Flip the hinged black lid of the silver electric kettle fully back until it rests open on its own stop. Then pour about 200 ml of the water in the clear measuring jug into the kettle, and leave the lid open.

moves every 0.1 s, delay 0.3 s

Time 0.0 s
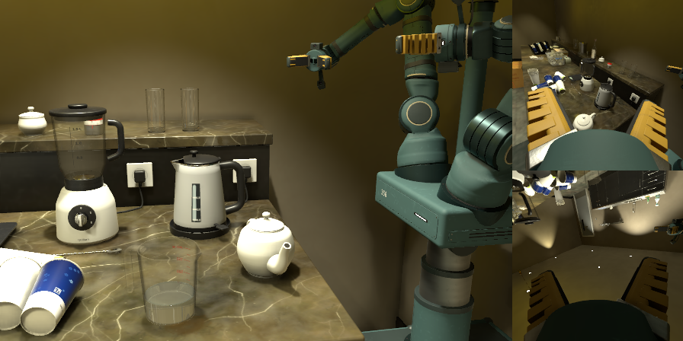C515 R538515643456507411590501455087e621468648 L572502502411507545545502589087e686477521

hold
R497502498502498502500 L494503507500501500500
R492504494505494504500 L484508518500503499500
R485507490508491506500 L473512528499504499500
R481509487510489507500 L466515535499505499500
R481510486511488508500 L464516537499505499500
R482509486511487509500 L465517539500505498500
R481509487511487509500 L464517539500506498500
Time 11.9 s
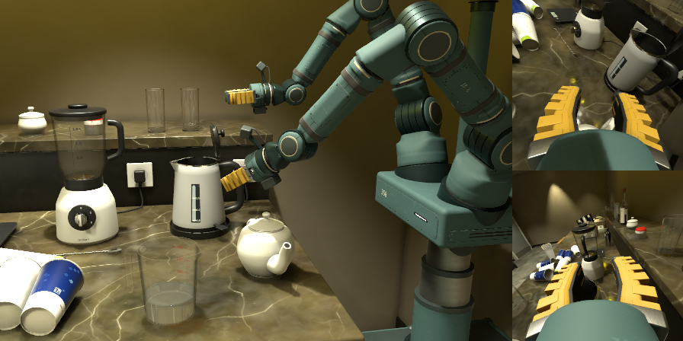C515 R479540617402507482482500598042e580472622 L486580531428554544547491588046e578497486

L491501443495490490500e510524471
L491502445496490490500e505518482
L491503444496490490500e501515489
L491503444495491490500e497513494
L491502445495491490500
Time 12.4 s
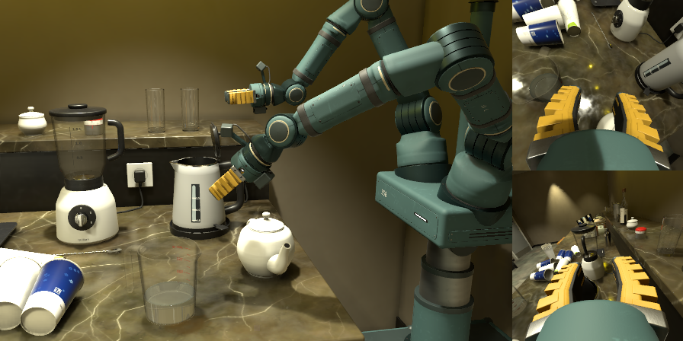C515 R479540617402507482482500598042e581472622 L481577502433569526529492595046e586508466

L490502446495490490500
L489504446495490490500
L487508448495491490500
L482518462497494493500
L477527479498496497500
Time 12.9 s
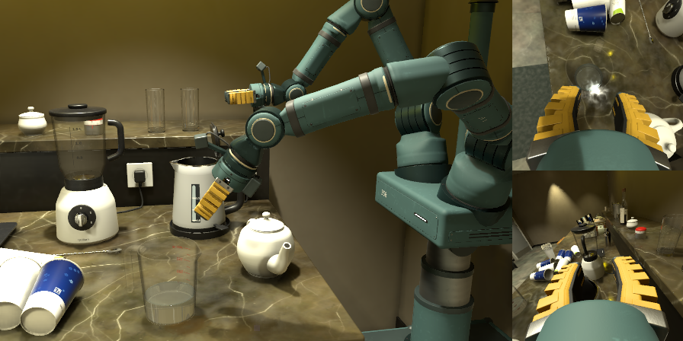C515 R479540618402507482482500598042e581472622 L475579473444582509511496599046e585515462

L478529490
L481525495
L490514498
hold
hold
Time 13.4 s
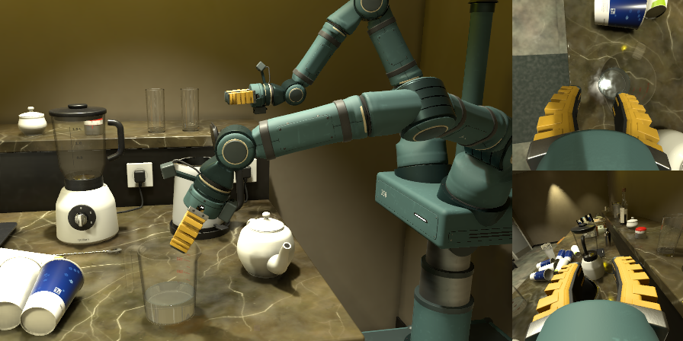C515 R479540617402507482482500598042e581472622 L465589458450587502503499600046e573530466

hold
L492512502
L486523503500501500500
L484529505
L486524504
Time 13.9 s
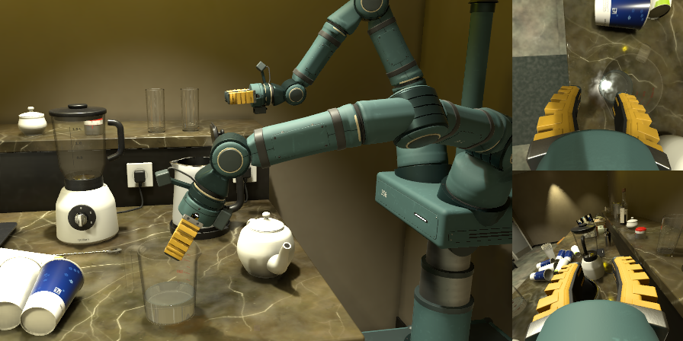C515 R479540618402507482482500598042e581472622 L463592458450587502503500600046e570534467

L489519504
L491515502
L494509501
hold
hold
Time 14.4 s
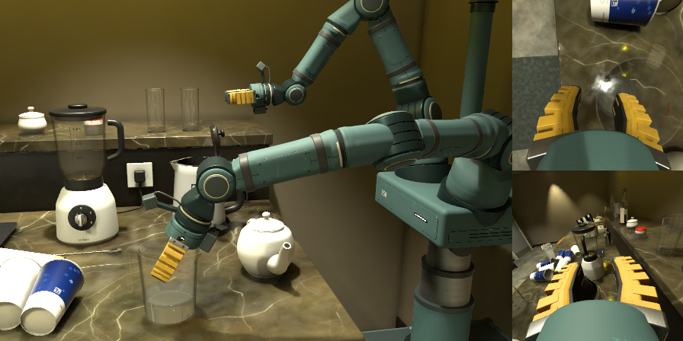C515 R479540617402507482482500598042e581472622 L456604460450587502504500600046e563546474

L501500500500500500460
L500501500500500500460
L500501500500500500460
hold
hold
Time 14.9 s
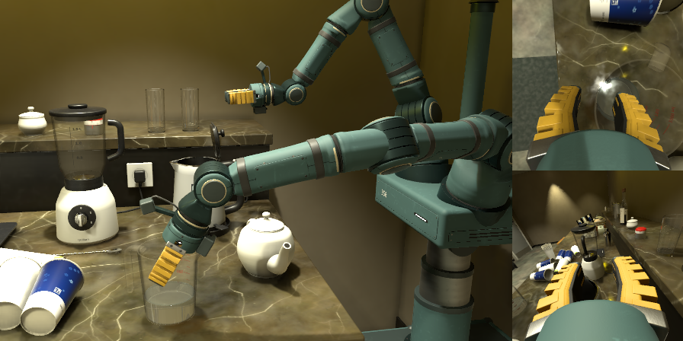C515 R479540618402507482482500598042e581472622 L455606460450587502504500600046e561549476

L500500500500500500463
hold
hold
hold
hold
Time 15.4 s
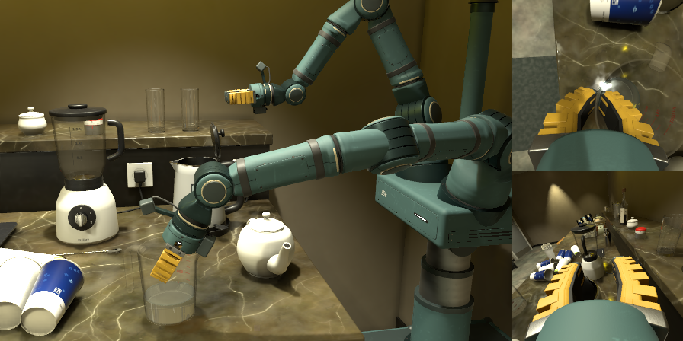C515 R479540617402507482482500598042e581472622 L455606460450587502504500600004e562549475

hold
L501488504500499500500
L502477508500496500500
L505475516500490500500
L510484525500484500500
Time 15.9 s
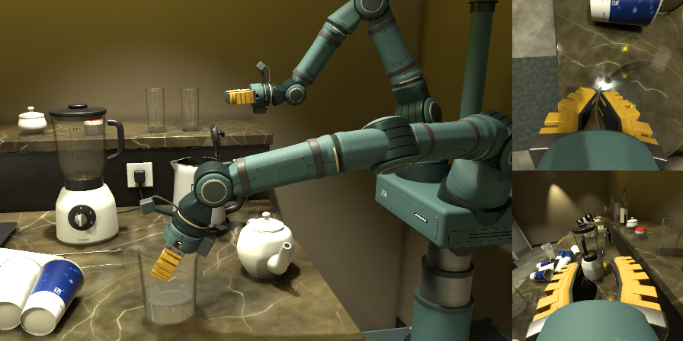C515 R479540617402507482482500598042e581472622 L455605460450587502504500600001e562549475

L512491532501481500500
L513494532501480500500
L513496532501480500500
L514497532501480500500
L513497532501480500500e494473528
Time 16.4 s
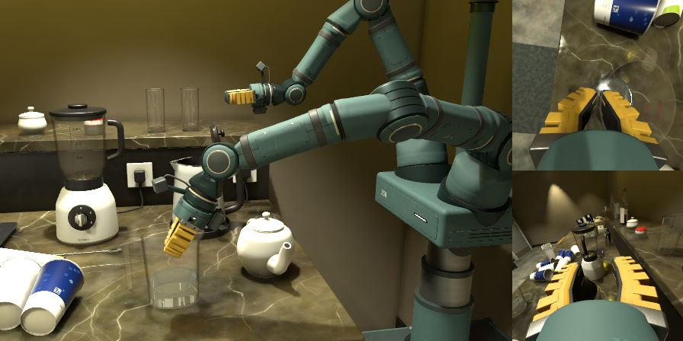C515 R479540617402507482482500598042e581472622 L460598472451586490480501598002e564533476

L513497532501479500500
L512497532501479500500
L513497533501479500500
L512498533500480500500
L511498534500480501500
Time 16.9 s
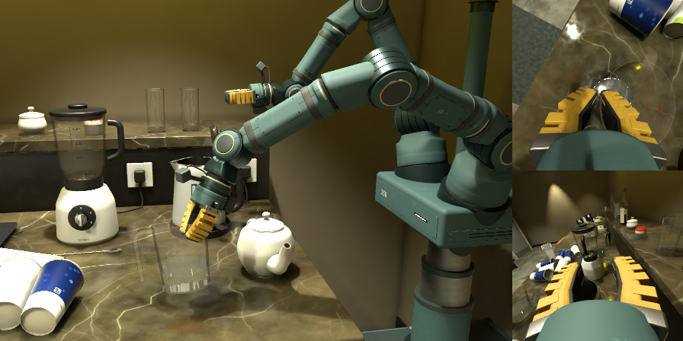C515 R479540617402507482482500598042e581472622 L467597488458587473447500585002e562518488

L509499536501480501500
L507499536501480501500
L507500536501480500500
L507500537500480500500
L507500538500480500500
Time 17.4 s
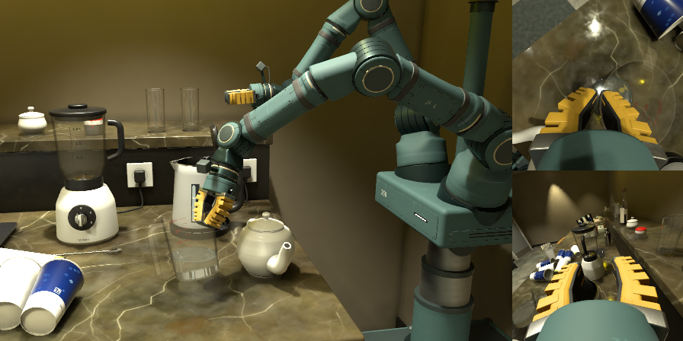C515 R479540617402507482482500598042e581472622 L473597505470587460420500560002e559513503

L506499538500480501500
L506499536500481501500
L507500537500480501500
L507501536500481501500
L506502534501482501500
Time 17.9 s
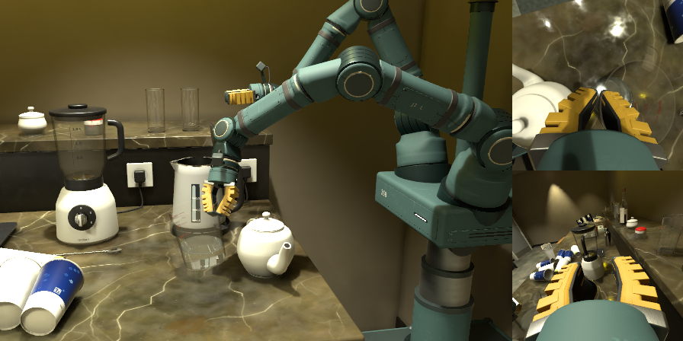C515 R479540617402507482482500598042e581472622 L476597524486586452404501528002e554517518

L505508526501486501500
L504514518500490501500
L502516509
L500515504500498500500
L500510501
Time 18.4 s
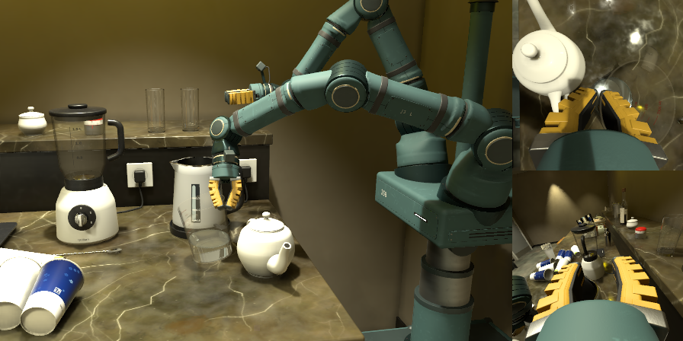C515 R479540618402507482482500598042e581472622 L480600540501587450400500498002e551525531

L500505500
hold
hold
R500500500500500500540 L500501500500500500539
R500500500500500500540
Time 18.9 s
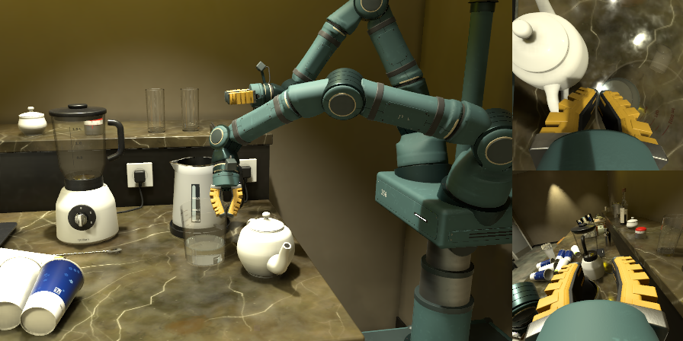C515 R479540617402507482482500598042e581472622 L480605542503587450400500495001e550530534

R500500500500500500540
R500500500500500500539
R500500500
R500500500
hold
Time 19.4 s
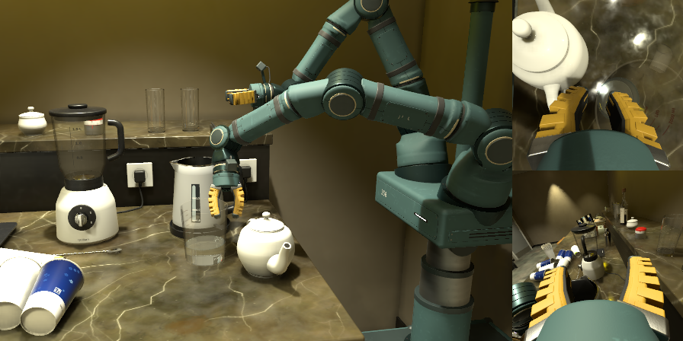C515 R479540617402507482482500598081e581472622 L480606542503587450400500494042e549530534

hold
L499493504
L499480511
L499466517
L500458520
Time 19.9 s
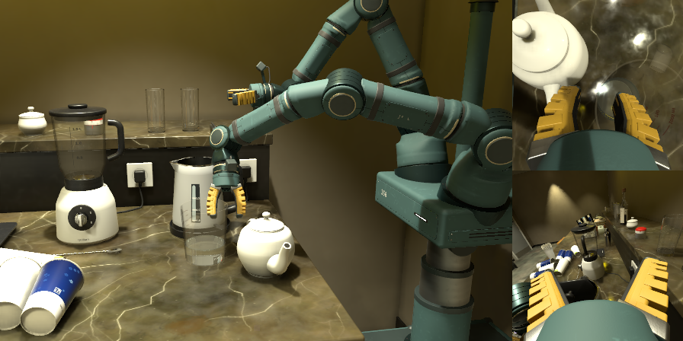C515 R479540617402507482482500598087e581472622 L480606542503587450400500495046e549530534

R500503492500501497500 L504456509
R499510478500503492500 L513462489
R499515463500504488500e501498473 L521471468
R499519453500505484500 L525478458500500500500
R498522448500506482500 L527481455
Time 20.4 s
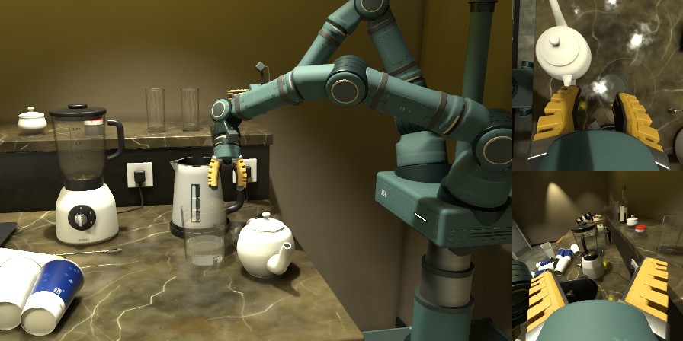C515 R479541616402510483483501599087e581472621 L481587548503587450400500495046e552522537

R498522449500506482500 L526483457
R499522449500506482500 L525482457
R499522448500506481500 L526482456
R499523448500506481489 L526483456
R498523448500506482500 L526483456
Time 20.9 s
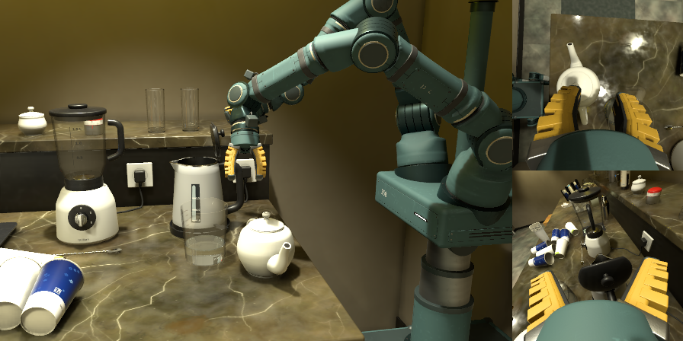C515 R477552591408538492493505600087e580472603 L494576527502587450400500495046e562502520

R499522449500506482500 L526483457
R499522448500506481500 L526482456
R499522449500506481500 L526482456
R499523450500506482500e493539461 L525482457
R499523450499506482500e487538471 L524484460
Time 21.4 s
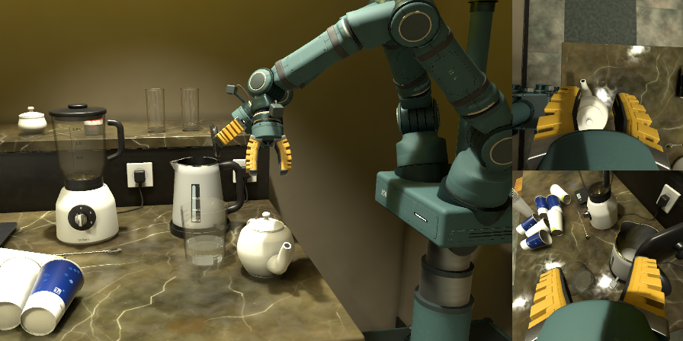C515 R476564564425566501506506600077e582483571 L507567503502587450400500495046e577489504

R498524449499506481500 L522485462
R498524448500505481500 L519487467
R496526450500505482500 L516489473
R492529460500504486500 L510493483
R486534473499503492500 L505496492
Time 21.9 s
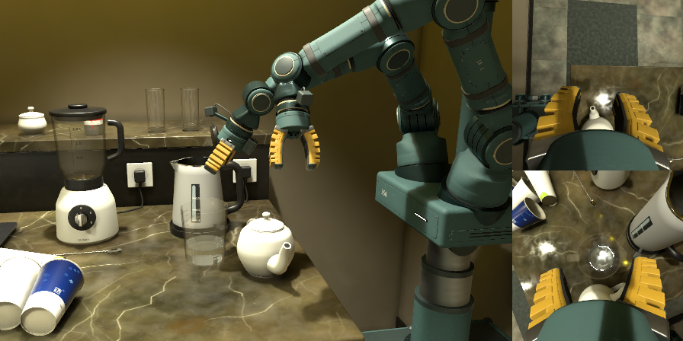C515 R474575537451587507519503598077e578503551 L519558482502587450400500495046e592481495

R482534484499501496500
R483528492
R488519496 L500500500
R494509499
hold
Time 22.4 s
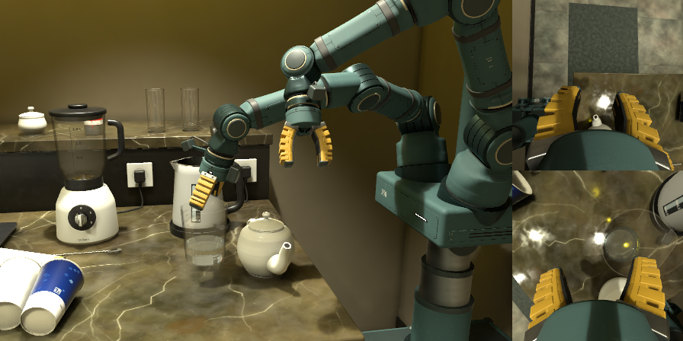C515 R468591521467594509524499597077e562528550 L523556475502587450400500495046e598478492

hold
hold
R495512500
R490525500500501500500
R488531501
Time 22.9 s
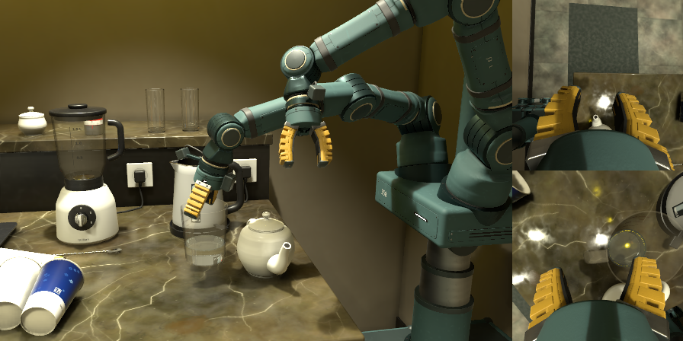C515 R466595521467594508524500597077e557534551 L523556475502587450400500495046e598478492

R489526501500501500500
R492520501
R494517501
R495511500
hold
